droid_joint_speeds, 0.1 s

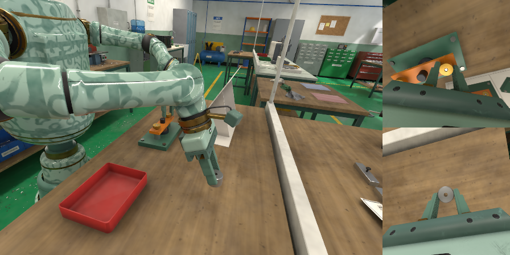R joints 81 54 -79 81 -141 86 23, 607 -397 130, 37 -13 -92, -30 -95 1, 34. L joints 90 19 -99 91 112 -95 51, 470 54 82, 0 0 -100, 78 63 0, 29. Torso joints 355. Base. Camera 523 -742 425, 6 89 -46, 100 -4 6

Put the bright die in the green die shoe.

[-0.06, 0.53, -0.01, 1.14, -0.20, 0.27, 0.49, 1.00, 0.20, -0.04, -0.27, 0.00, 0.09, 0.27, 2.02, 0.83, 0.000, 0.000, 0.000, 0.00]
